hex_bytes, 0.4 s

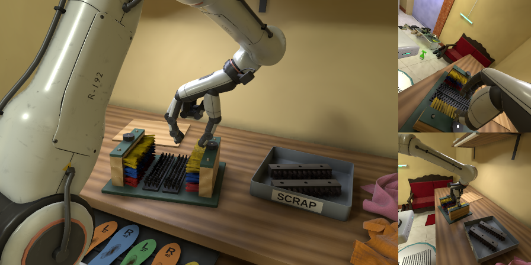R -8 328 769, -9 100 3, -97 -10 24, 42, tips 24 36 176, 33 99 178, 9 99 177, -14 57 94, -30 55 84. Base. Camera 461, 1 38 93, 100 -4 0

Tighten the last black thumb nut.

6FC6917E2800800800A9D7E27DB807800800800800800800800800800800800800800800800
